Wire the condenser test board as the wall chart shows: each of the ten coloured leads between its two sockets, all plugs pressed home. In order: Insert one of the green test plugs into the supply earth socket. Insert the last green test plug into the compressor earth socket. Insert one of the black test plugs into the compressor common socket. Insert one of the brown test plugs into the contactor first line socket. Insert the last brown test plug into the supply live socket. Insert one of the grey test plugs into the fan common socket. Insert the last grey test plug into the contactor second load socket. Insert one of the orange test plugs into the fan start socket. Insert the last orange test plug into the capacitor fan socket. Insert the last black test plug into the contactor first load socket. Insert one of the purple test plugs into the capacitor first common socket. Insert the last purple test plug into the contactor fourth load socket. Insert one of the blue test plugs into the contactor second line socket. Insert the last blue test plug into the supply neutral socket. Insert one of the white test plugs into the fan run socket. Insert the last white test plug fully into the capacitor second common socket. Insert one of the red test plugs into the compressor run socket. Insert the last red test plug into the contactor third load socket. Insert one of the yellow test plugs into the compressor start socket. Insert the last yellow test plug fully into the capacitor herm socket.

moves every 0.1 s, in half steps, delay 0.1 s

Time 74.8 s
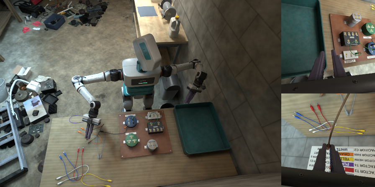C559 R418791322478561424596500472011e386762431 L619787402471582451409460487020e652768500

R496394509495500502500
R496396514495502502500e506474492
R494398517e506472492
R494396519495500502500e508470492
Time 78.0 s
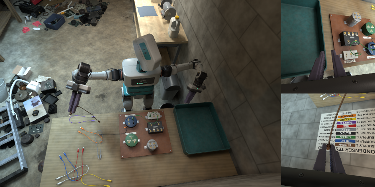C559 R413707337476550417596500472011e397734424 L619787402471582451409460487020e652768500

hold
hold
hold
hold
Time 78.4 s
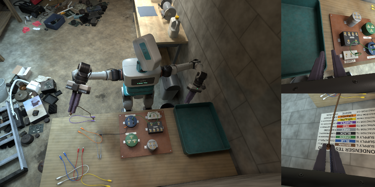C559 R413707337476550417596500472011e397734424 L619787402471582451409460487020e652768500

hold
hold
hold
hold
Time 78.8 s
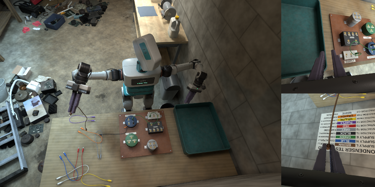C559 R413707337476550417596500472011e397734424 L619787402471582451409460487020e652768500

hold
hold
hold
hold
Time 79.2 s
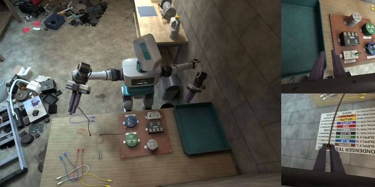C559 R413707337476550417596500472011e397734424 L619787402471582451409460487020e652768500

hold
hold
hold
hold
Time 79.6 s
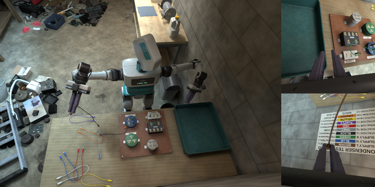C559 R413707337476550417596500472011e397734424 L619787402471582451409460487020e652768500

hold
hold
hold
hold
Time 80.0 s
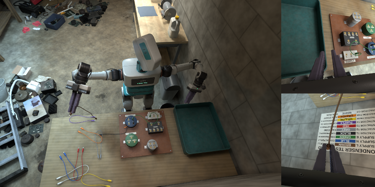C559 R413707337476550417596500472011e397734424 L619787402471582451409460487020e652768500

hold
hold
hold
hold
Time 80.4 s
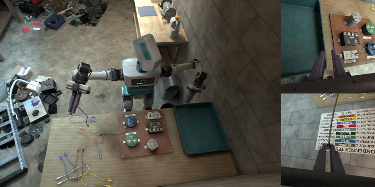C559 R413707337476550417596500472011e397734424 L619787402471582451409460487020e652768500

hold
hold
hold
hold
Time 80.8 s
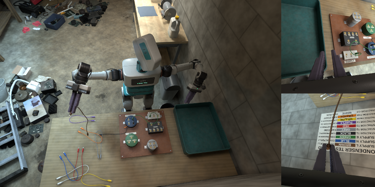C559 R413707337476550417596500472011e397734424 L619787402471582451409460487020e652768500

hold
hold
hold
hold
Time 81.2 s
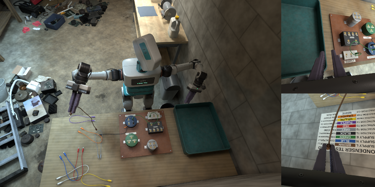C559 R413707337476550417596500472011e397734424 L619787402471582451409460487020e652768500

hold
hold
hold
hold
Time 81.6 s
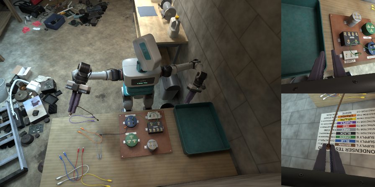C559 R413707337476550417596500472011e397734424 L619787402471582451409460487020e652768500

hold
hold
hold
hold
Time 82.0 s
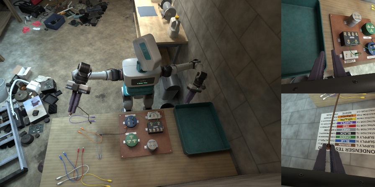C559 R413707337476550417596500472011e397734424 L619787402471582451409460487020e652768500

hold
hold
hold
hold
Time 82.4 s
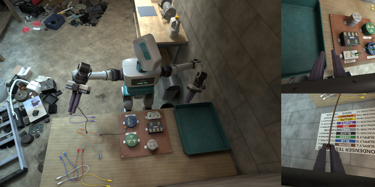C559 R413707337476550417596500472011e397734424 L619787402471582451409460487020e652768500

hold
hold
hold
hold
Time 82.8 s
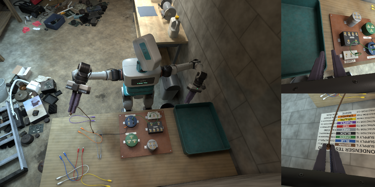C559 R413707337476550417596500472011e397734424 L619787402471582451409460487020e652768500

hold
hold
hold
hold
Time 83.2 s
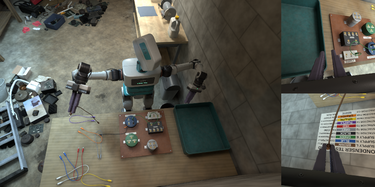C559 R413707337476550417596500472011e397734424 L619787402471582451409460487020e652768500

hold
hold
hold
hold
